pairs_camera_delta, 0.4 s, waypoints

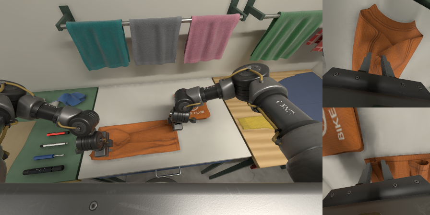R 75 98 765, -5 32 95, 13 94 -31, 28. L -278 209 676, -3 39 92, -13 -91 38, 28. Base. Head 0 54. Camera 1557, 0 -58 -81

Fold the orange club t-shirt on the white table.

R: position x=+8 y=+41 z=-33 rotation rx=-14.0 ry=+1.7 rz=-1.3 | L: position x=+7 y=+40 z=-32 rotation rx=-9.2 ry=+1.0 rz=-0.7 | base forward=+0 left=+0 turn_left=+0.0
